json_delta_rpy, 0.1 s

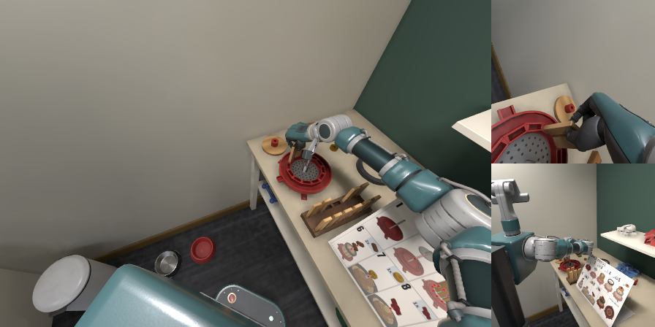R 660 44 133, 26 -5 -96, 30 95 3, 0, tips 15 35 124, 16 55 126, 7 45 63, -10 43 56, -22 42 51. Base. Camera 123 26 693, 55 23 -80, 39 -92 0

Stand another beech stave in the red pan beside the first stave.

{"arm": {"position": {"x": 0.0, "y": -0.3, "z": 1.0}, "grip": 0.01, "thumb": {"thumb_x": -0.5, "thumb_y": -2.5, "thumb_z": 0.6}, "index": {"index_x": -0.4, "index_y": 2.7, "index_z": 0.6}}}
